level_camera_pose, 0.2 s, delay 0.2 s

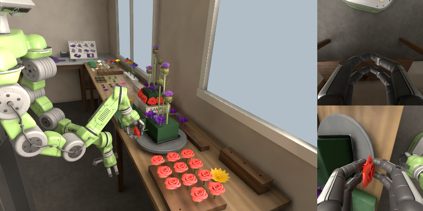R -92 579 943, 31 93 19, -80 36 -48, 11, tips 18 -15 146, 18 12 146, -18 13 146, -18 -12 145. L -223 838 924, 15 98 13, -38 -6 92, 0, tips 18 7 146, 18 -6 146, -18 -7 146, -18 6 146. Base. Camera 1530, 2 40 92, 100 -4 0
R477645486531593519420536452011t500500500i500500500m500500500r500500500 L444709481515598513462494592000t500500500i500500500m500500500r500500500 B500500500

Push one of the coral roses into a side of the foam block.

R479646487526595516418530452000t500504498i501494498m500493497r500506498 L444709481515598513462493592000t500498499i500503499m500504498r500496498
